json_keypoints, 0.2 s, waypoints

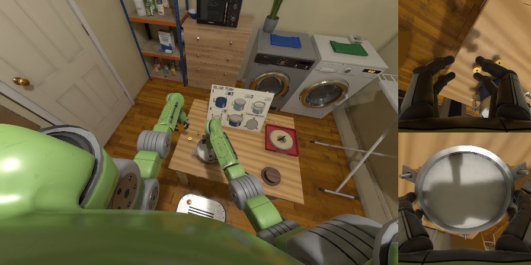R 454 44 844, 0 0 -100, -88 -48 0, 126, tips 18 -91 134, 18 92 135, -18 92 135, -18 -92 135. L 550 271 869, 0 0 -100, 51 -86 0, 38, tips 19 27 146, 18 -27 147, -18 -27 146, -18 27 147. Base. Camera 99 19 1637, 49 13 -86, 26 -97 0
{"right": {"points": [454.4, 43.9, 963.5, 518.5, 78.5, 843.4, 389.9, 9.1, 843.6], "thumb": [18.5, -91.0, 134.5], "index": [18.4, 92.1, 134.7], "middle": [-18.4, 92.1, 134.8], "ring": [-18.4, -91.8, 134.8]}, "left": {"points": [550.0, 271.4, 989.4, 564.6, 246.1, 869.5, 535.2, 296.2, 869.4], "thumb": [18.9, 27.4, 146.3], "index": [18.4, -26.8, 146.7], "middle": [-18.4, -26.7, 146.5], "ring": [-18.4, 26.7, 146.6]}, "base": [0.0, 0.0, 0.000]}

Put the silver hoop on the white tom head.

{"right": {"points": [453.2, 44.0, 973.8, 517.5, 78.8, 853.9, 389.0, 9.3, 853.7], "thumb": [18.5, -94.0, 132.5], "index": [18.4, 95.1, 133.7], "middle": [-18.4, 95.1, 133.8], "ring": [-18.4, -94.8, 133.8]}, "left": {"points": [549.9, 271.2, 989.6, 564.4, 246.0, 869.6, 535.0, 296.1, 869.6], "thumb": [18.9, 27.1, 146.2], "index": [18.4, -26.1, 146.5], "ring": [-18.4, 26.1, 146.5]}, "base": [-0.1, 0.1, 0.000]}
